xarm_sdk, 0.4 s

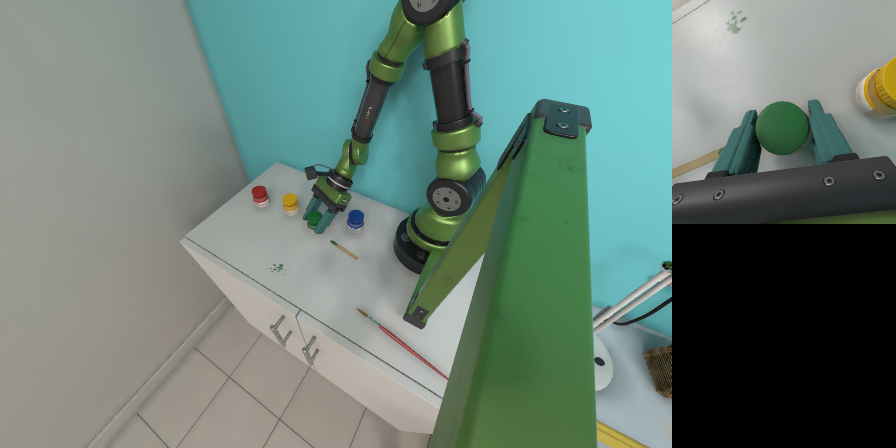R 290 98 31, 24 57 -79, 92 -39 0, 49. Camera 19 434 542, 33 -55 -77, -86 -51 0
arm.set_servo_cartesian([289.9, 97.6, 30.6, 179.9, -38.1, 67.2])
arm.set_gripper_position(440)

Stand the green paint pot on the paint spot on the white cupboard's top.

arm.set_servo_cartesian([289.7, 97.6, 39.1, 179.9, -38.0, 67.1])
arm.set_gripper_position(349)
